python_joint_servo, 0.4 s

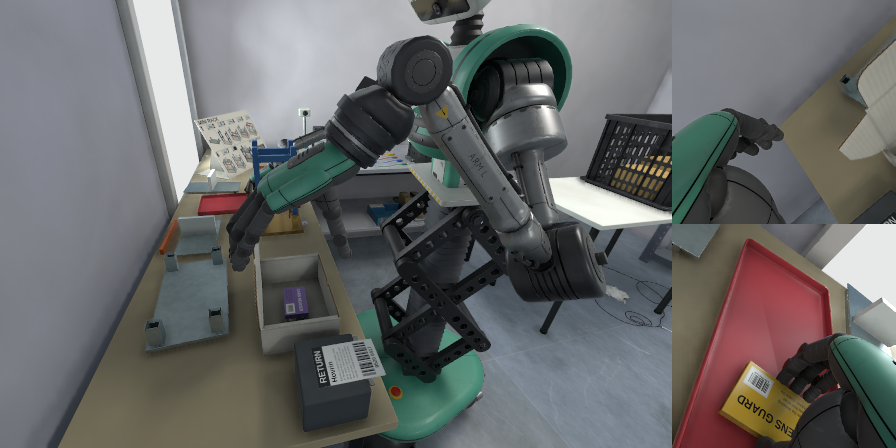R joints 44 55 -61 80 40 -39 41, 566 -343 18, 2 0 -100, 100 -5 2, 48, tips 16 16 124, 21 79 125, 4 79 125, -13 78 122, -28 75 109. L joints -1 45 41 124 58 -99 0, 382 449 302, 0 0 -100, -100 0 0, 96, tips 15 12 123, 21 -106 124, 4 -106 125, -13 -107 122, -28 -104 102. Torso joints 286. Base. Camera 361 753 501, -7 -88 -47, -100 6 4
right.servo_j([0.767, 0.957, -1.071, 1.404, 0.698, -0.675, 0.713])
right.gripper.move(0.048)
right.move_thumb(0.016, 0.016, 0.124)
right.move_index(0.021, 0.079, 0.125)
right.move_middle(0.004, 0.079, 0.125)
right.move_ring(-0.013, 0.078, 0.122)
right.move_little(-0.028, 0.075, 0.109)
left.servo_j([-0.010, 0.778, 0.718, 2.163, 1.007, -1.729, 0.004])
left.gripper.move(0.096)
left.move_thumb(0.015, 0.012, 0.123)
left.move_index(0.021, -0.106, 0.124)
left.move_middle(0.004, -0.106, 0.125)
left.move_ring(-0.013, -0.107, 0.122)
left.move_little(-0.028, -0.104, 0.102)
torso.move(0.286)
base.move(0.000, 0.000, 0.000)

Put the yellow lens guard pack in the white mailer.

right.servo_j([0.784, 0.997, -1.054, 1.471, 0.724, -0.725, 0.709])
right.gripper.move(0.033)
right.move_thumb(0.016, 0.029, 0.122)
right.move_index(0.021, 0.070, 0.124)
right.move_middle(0.004, 0.075, 0.124)
right.move_ring(-0.013, 0.075, 0.121)
left.servo_j([-0.010, 0.778, 0.719, 2.163, 1.007, -1.729, 0.004])
